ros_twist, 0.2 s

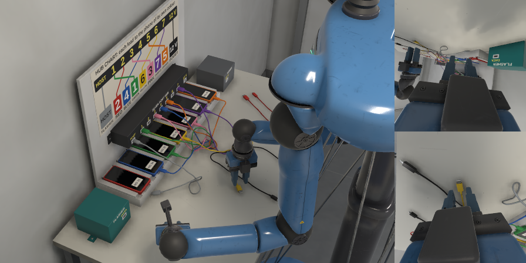R 298 -88 831, 0 0 -100, 75 66 0, 28. L 385 234 893, 38 -66 -65, 86 50 0, 26. Base. Camera -89 1055 2106, 33 -68 -66, -90 -44 1

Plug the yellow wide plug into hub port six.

right_twist: {linear: {x: 0.010, y: -0.013, z: -0.099}, angular: {x: 0.00, y: 0.01, z: -0.07}}
right_gripper: {position: 0.028}
left_twist: {linear: {x: 0.000, y: 0.000, z: 0.000}, angular: {x: 0.00, y: 0.00, z: 0.00}}
left_gripper: {position: 0.026}
cmd_vel: {linear: {x: 0.000, y: 0.000}, angular: {z: 0.00}}
